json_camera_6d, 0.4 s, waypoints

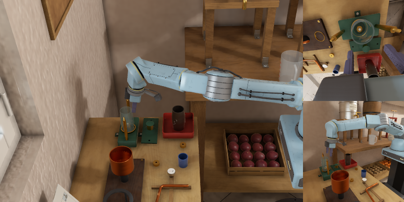R -72 32 1660, -11 78 62, -1 -62 78, 67. Camera 1224, -6 -78 -62
{"arm": {"position": [-0.072, 0.032, 1.660], "rotation": [-0.994, -0.083, -0.077, -0.009, -0.622, 0.783], "gripper": 0.067}}

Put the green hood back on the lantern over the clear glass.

{"arm": {"position": [0.026, 0.073, 1.713], "rotation": [-0.992, -0.127, -0.017, 0.067, -0.627, 0.776], "gripper": 0.048}}
